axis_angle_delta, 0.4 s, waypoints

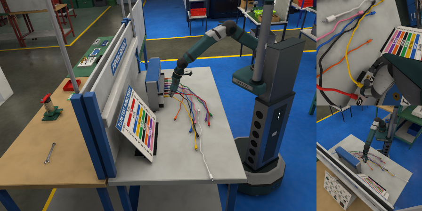R 281 614 116, 60 0 -80, -59 68 -44, 15, tips 17 26 106, 17 68 108, 6 43 74. Base. Camera -957 1319 964, 75 -36 -55, -48 -87 -9

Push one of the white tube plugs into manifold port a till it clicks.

position: -2.8 -0.9 -0.1; rotation: 0.58 0.34 -0.74 27.7; gripper: 1.5; thumb: 0.1 0.0 0.0; index: 0.0 0.0 0.0; middle: 0.0 0.0 -0.1
base: 0.0 0.0 0.0
